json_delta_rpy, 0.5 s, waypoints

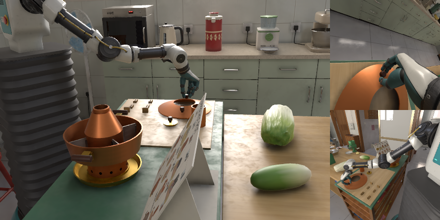R 550 -467 53, -16 -1 -99, 98 8 -16, 19, tips 15 29 124, 24 63 126, 7 63 125, -10 40 66, -22 39 60. Base. Camera -511 -1587 567, 59 72 -36, 76 -65 -4

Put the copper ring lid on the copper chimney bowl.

{"arm": {"position": {"x": 0.2, "y": -0.5, "z": 1.3}, "rotation": {"roll": 0.3, "pitch": -0.4, "yaw": 0.0}, "grip": 0.00, "thumb": {"thumb_x": 1.0, "thumb_y": 19.0, "thumb_z": -5.6}, "index": {"index_x": -1.8, "index_y": -12.6, "index_z": -3.6}, "middle": {"middle_x": -1.0, "middle_y": -11.2, "middle_z": -4.1}, "ring": {"ring_x": 0.0, "ring_y": 0.0, "ring_z": -4.0}, "little": {"little_x": 1.3, "little_y": 0.0, "little_z": -3.9}}, "base": {"forward": -0.1, "left": -0.1, "turn_left": 0.0}}
